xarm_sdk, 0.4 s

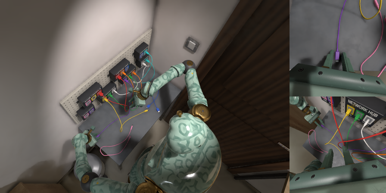R 429 -135 1065, 35 35 -87, 71 -71 0, 30. L 523 134 816, -10 -50 -86, -98 19 0, 26. Base. Camera 170 260 2103, 19 -42 -89, -80 -58 11
right.set_servo_cartesian([429.3, -134.6, 1064.8, 180.0, -29.8, 45.1])
right.set_gripper_position(230)
left.set_servo_cartesian([523.2, 134.0, 815.6, 179.7, -30.4, -100.9])
left.set_gripper_position(199)
base.move(0.0, 0.0, 0.0)

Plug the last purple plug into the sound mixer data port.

right.set_servo_cartesian([429.5, -134.7, 1064.6, 180.0, -29.8, 45.1])
left.set_servo_cartesian([523.0, 134.2, 821.5, 179.7, -30.3, -100.8])
